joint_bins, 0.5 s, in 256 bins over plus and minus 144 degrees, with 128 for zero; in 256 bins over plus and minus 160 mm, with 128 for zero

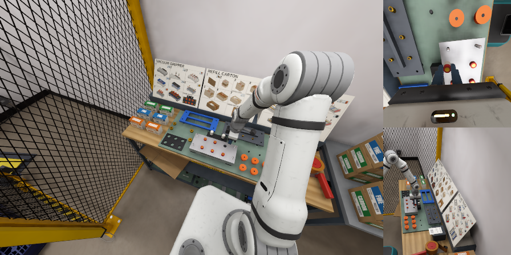R joints -22 33 120 -1 27 -72, 480 165 899, 0 -1 -100, -100 -8 0, 18. Torso joints 549. Base. Camera -10 185 1573, 55 28 -79, 46 -89 0

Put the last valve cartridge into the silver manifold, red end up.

126 129 129 128 126 129 1 128 128 128 128
